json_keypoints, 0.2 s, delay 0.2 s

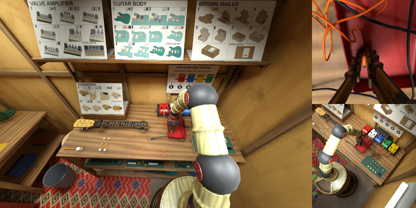R 568 -18 23, 0 0 -100, -22 -98 0, 9. Base. Camera 59 183 900, 70 -8 -71, -11 -99 0
{"arm": {"points": [567.8, -17.9, 142.8, 570.9, -3.9, 22.8, 564.6, -32.4, 22.8]}, "base": [0.0, 0.0, 0.000]}

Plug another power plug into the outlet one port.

{"arm": {"points": [564.9, -14.0, 140.2, 567.3, -4.5, 20.2, 562.9, -24.3, 20.2]}}
